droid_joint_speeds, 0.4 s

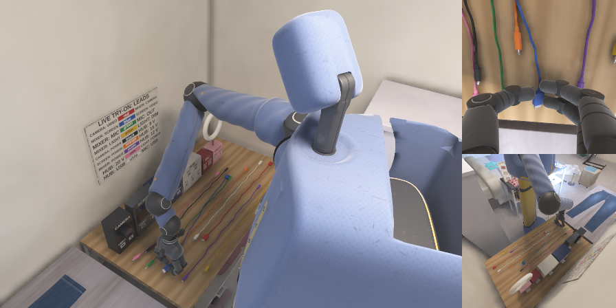R joints 76 40 -124 118 -54 -34 1, 510 -204 25, 9 -1 -100, -94 32 -9, 8, tips 0 -17 158, 15 10 161, -15 17 161. Torso joints 913. Base. Camera 96 514 1234, 19 -76 -61, -96 -28 4

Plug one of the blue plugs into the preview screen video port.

[0.02, -0.05, -0.06, -0.08, 0.09, 0.22, -0.64, 1.00, 0.000, 0.000, 0.000, 0.000, 0.000, 0.000, 0.000, 0.000, 0.000, 0.003, 0.000, 0.000, 0.000]
